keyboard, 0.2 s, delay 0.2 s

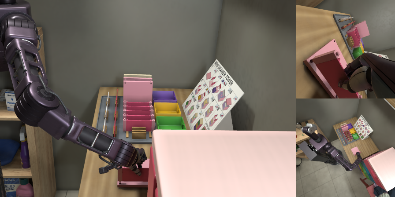R 1 675 883, 40 90 14, -8 -12 99, 0, tips 12 33 105, 20 44 106, 6 45 106, -8 35 48, -18 35 44. Base. Camera 1525, 2 42 91, 100 -5 0

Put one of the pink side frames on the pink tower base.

> d1 f5 w1 q1
